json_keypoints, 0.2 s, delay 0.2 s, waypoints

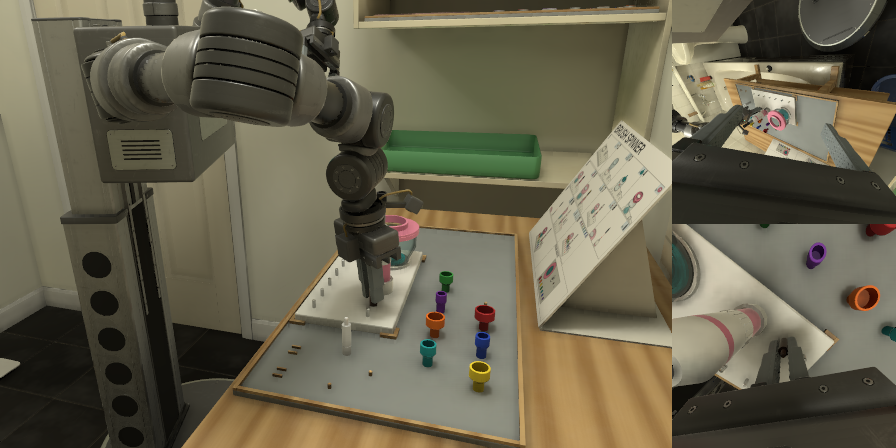R 451 -329 49, 11 8 -99, 56 -83 0, 12. L 340 136 331, -6 -59 -80, 51 67 -53, 110. Base. Camera 420 -1072 440, -3 94 -35, 100 3 -2
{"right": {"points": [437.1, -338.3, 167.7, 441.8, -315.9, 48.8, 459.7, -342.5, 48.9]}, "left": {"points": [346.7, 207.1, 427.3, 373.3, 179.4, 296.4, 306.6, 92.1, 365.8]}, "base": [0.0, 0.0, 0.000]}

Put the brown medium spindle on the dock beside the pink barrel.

{"right": {"points": [436.9, -338.7, 167.3, 439.8, -312.6, 48.5, 461.8, -346.1, 48.4]}, "left": {"points": [345.9, 207.9, 427.7, 372.6, 180.1, 296.8, 305.8, 92.9, 366.3]}}
